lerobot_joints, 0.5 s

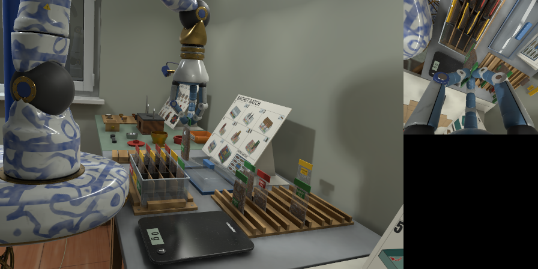R joints 16 -2 41 124 2 55 8, 370 160 235, 3 0 -100, 97 26 3, 5, tips 0 -10 146, 8 5 145, -10 6 145. Torso joints 513. Base. Camera 316 -609 367, 11 97 -21, 99 -10 9
{"j1.pos": 16.2, "j2.pos": -2.1, "j3.pos": 40.5, "j4.pos": 123.9, "j5.pos": 2.0, "j6.pos": 55.3, "j7.pos": 8.2, "grip.pos": 3, "thumb_x.pos": 0.0, "thumb_y.pos": -9.6, "thumb_z.pos": 146.1, "index_x.pos": 8.3, "index_y.pos": 5.3, "index_z.pos": 145.5, "middle_x.pos": -9.9, "middle_y.pos": 5.8, "middle_z.pos": 145.4, "t1.pos": 513.5, "forward.pos": 0.0, "left.pos": 0.0, "turn_left.pos": 0.0}

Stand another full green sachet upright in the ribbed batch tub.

{"j1.pos": 14.2, "j2.pos": -8.1, "j3.pos": 39.1, "j4.pos": 128.6, "j5.pos": 6.8, "j6.pos": 56.4, "j7.pos": 5.9, "grip.pos": 2, "thumb_x.pos": 0.0, "thumb_y.pos": -8.7, "thumb_z.pos": 145.7, "index_x.pos": 7.6, "index_y.pos": 4.6, "index_z.pos": 145.0, "middle_x.pos": -9.4, "middle_y.pos": 6.0, "middle_z.pos": 145.4, "t1.pos": 513.5, "forward.pos": 0.0, "left.pos": 0.0, "turn_left.pos": 0.0}
